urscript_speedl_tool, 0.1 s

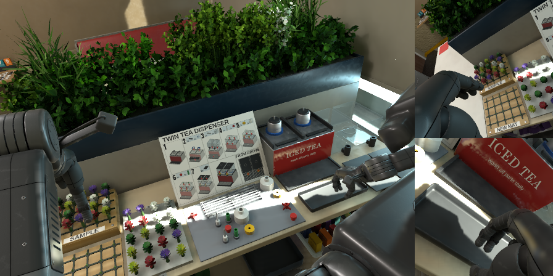R 407 814 736, 0 100 0, -33 0 95, 26, tips 15 26 125, 24 67 125, 6 67 125, -10 40 66, -21 39 59. L -287 357 369, 0 100 0, 51 0 -86, 96, tips 15 12 123, 21 -106 124, 4 -106 125, -13 -107 122, -28 -104 102. Base. Camera 1670, -7 56 82, 99 13 0

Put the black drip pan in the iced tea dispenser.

speedl(in_tool([-0.002, 0.001, 0.056, 0.00, 0.00, 0.00]), a=5) # right
rq_move(187) # right
set_thumb([0.000, 0.000, 0.000]) # right
set_index([0.000, 0.000, 0.000]) # right
set_middle([0.000, 0.000, 0.000]) # right
set_ring([0.000, 0.000, 0.000]) # right
set_little([0.000, 0.000, 0.000]) # right
speedl(in_tool([0.000, 0.000, 0.000, 0.00, 0.00, 0.00]), a=5) # left
rq_move(0) # left
set_thumb([0.000, 0.000, 0.000]) # left
set_index([0.000, 0.000, 0.000]) # left
set_middle([0.000, 0.000, 0.000]) # left
set_ring([0.000, 0.000, 0.000]) # left
set_little([0.000, 0.000, 0.000]) # left
set_base([0.000, 0.000, 0.00])
